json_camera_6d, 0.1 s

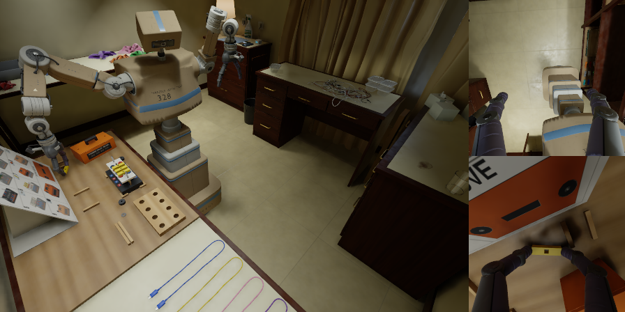R -773 56 1043, -2 77 64, -30 -61 73, 46, tips 0 -32 146, 0 30 147. L -22 -384 1160, -2 77 64, -72 43 -55, 126, tips 0 75 146, 0 -74 147. Base. Camera 1556, 2 -77 -64
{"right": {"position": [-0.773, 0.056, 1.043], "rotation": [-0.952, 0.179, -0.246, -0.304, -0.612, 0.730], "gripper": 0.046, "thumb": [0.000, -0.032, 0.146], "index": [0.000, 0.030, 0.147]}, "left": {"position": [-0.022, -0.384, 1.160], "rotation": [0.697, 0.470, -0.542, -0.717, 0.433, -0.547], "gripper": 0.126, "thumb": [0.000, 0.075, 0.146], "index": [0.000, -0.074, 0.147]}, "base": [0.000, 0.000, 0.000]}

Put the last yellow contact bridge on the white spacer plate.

{"right": {"position": [-0.773, 0.044, 1.032], "rotation": [-0.953, 0.180, -0.246, -0.304, -0.613, 0.729], "gripper": 0.031, "thumb": [0.000, -0.026, 0.145], "index": [0.000, 0.021, 0.145]}, "left": {"position": [-0.022, -0.384, 1.160], "rotation": [0.697, 0.469, -0.542, -0.717, 0.434, -0.546], "gripper": 0.126, "thumb": [0.000, 0.075, 0.146], "index": [0.000, -0.074, 0.147]}, "base": [0.000, 0.000, 0.000]}
